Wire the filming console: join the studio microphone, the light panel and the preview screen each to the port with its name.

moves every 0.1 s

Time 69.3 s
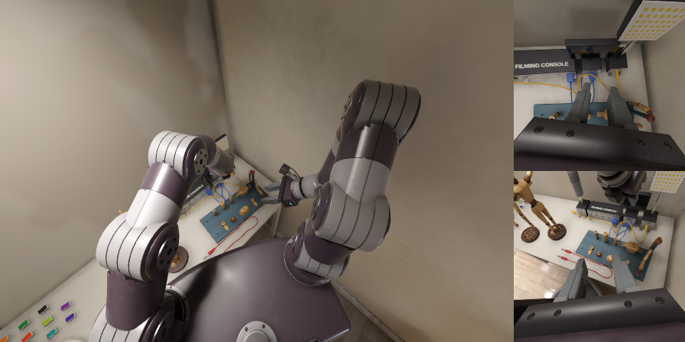C555 R502652332427565519525500597040e542545311 L451672374476585547586496551029e458569309

R498500499 L468449472499517503500
R492504501500499499500 L466452469500516503500
R483508504500497498500 L464455467500514502500
R472514508500494497500 L462459464499512501500
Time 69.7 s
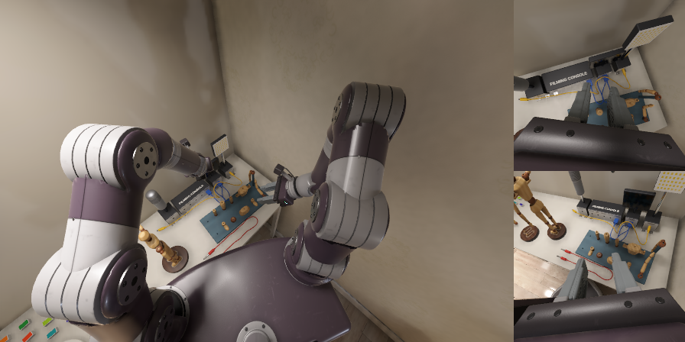C555 R497655334427567516522500598040e539547314 L437652362485584552595499530029e445549293

R462520512500492495500 L460463461498511500500
R454525515500490494500 L459467459498510500500
R449527516500489494500 L458470457498508500500
R446528517501489494500 L458472457498507499500
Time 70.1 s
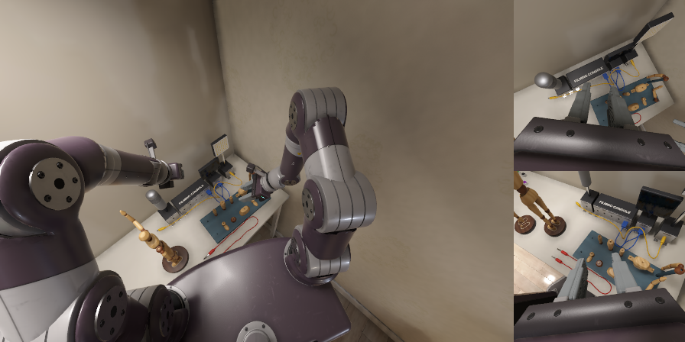C555 R478666340432573504506500600040e523555324 L421638344492585552599498517029e436537273

R446528517501489494500 L459472456498507499500
R447529517501489494500 L458473456
R448530517501489494496 L457475455499500500503
R450531517501489495500 L455477455499495500500
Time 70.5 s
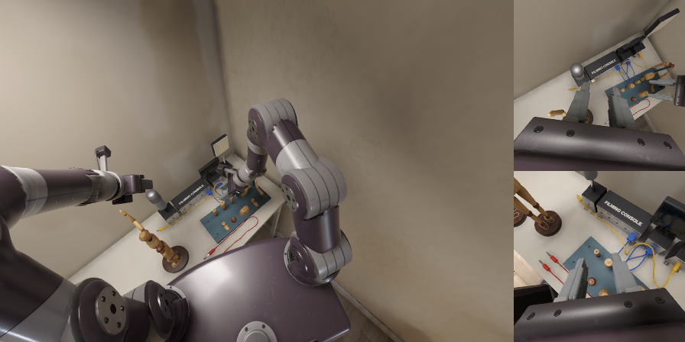C555 R456679348439579494489500599036e504566331 L403627326496585552599497513032e434530256

R453532516501491495493 L454478455500490501500
R458532514501493496500 L453480455501485502500
R463531512501494497495 L452481454501481503505
R467532511501494498500 L451482454501477503500
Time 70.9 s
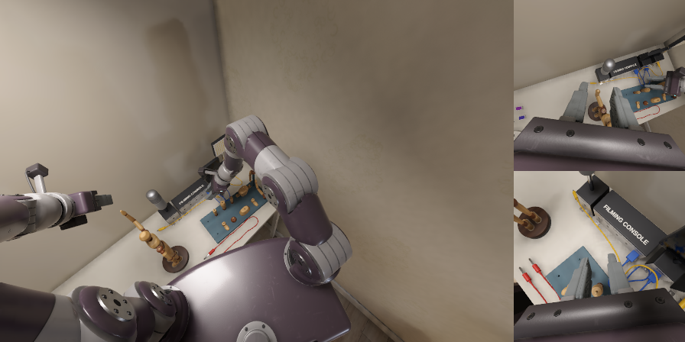C555 R439694353445583487478501597028e490582336 L384618307482584551594498535037e439528247

R468533511501495498494 L451482454501475503500
R470533510501496498500 L455484457501477503500
R473532509502496499500 L461486462501480502503
R479526507502497499500 L471489471500485502500
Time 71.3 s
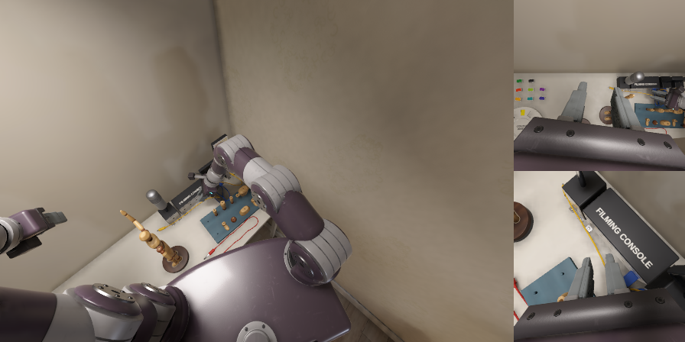C555 R426708357449585484471501596022e482599337 L366612291466582545578499562040e442528245

R486517505 L480492480500489502500
R493508503 L490495489
R499502501501500500497
hold
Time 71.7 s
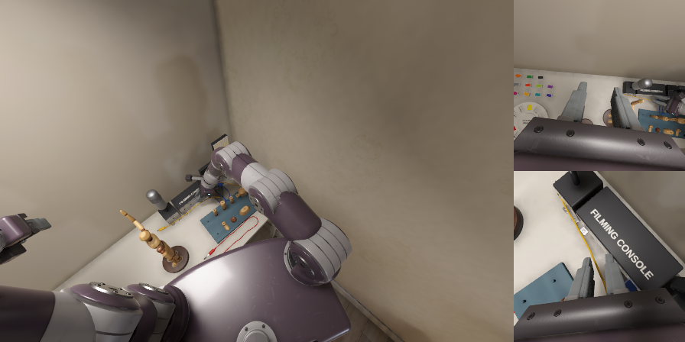C555 R423711358450585484470500595019e480606337 L362611287462582543574500567040e441528245

hold
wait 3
R501499500
R502499501 L503499500
L504499500
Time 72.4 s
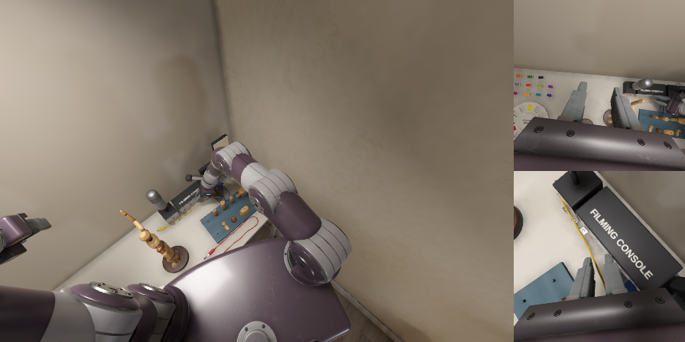C555 R424711359450585484470500595019e480606337 L362611287462582543574500567040e441528245

R502499500
hold
hold
R503509497500494501500
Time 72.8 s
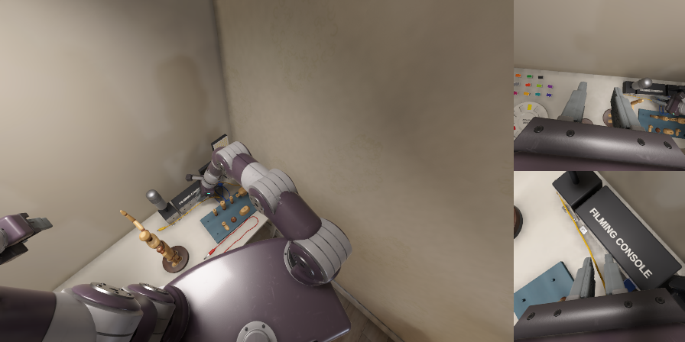C555 R424711359450585484469500595019e480606337 L363611287461582543574500567040e442528245

R504518494500489501497
R504522495500491500500
R502519498500495500483
R501512498
